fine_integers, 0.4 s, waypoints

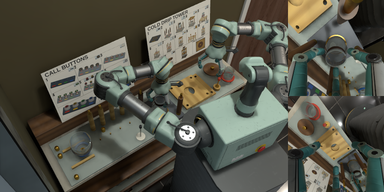R 417 -159 246, 0 0 -100, -52 86 0, 92, tips 0 -54 147, 47 27 147, -47 27 147. L 409 126 142, 1 0 -100, -99 -13 -1, 68, tips 0 42 146, 36 -21 146, -36 -21 146. Base. Camera -392 571 1345, 56 -25 -79, -41 -91 0
41750,-15936,24561,-8433,30249,-11,9153,0,-5353,14690,4676,2689,14685,-4663,2686,14656,40865,12583,14229,-23526,20728,-91,6767,0,4209,14607,3596,-2076,14613,-3608,-2129,14601,0,0,0

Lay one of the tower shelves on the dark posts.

41711,-15979,24577,-8434,30245,-30,9165,0,-5381,14690,4709,2709,14685,-4691,2715,14656,40581,18099,22896,-24135,19998,-80,6991,0,4198,14605,3630,-2106,14612,-3714,-2165,14700,-11,-4,-1
